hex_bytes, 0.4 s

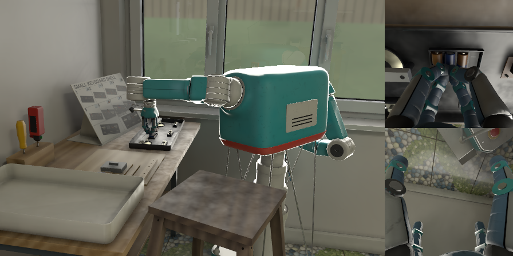R 445 738 1694, 0 100 -3, -73 2 69, 126, tips 0 -73 123, 72 0 123, 0 72 123, -72 0 123. L -190 531 1689, 0 100 0, -63 0 77, 0, tips 0 5 123, 6 0 124, 0 -5 124, -6 0 123. Base. Camera 1291, 1 29 96, 100 -3 0

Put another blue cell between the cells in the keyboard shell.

8008048018008008000008008008008008008008008008008008008008C876A5DC7F57EF800BB780096485C9BC80088880064D886673800883800800800
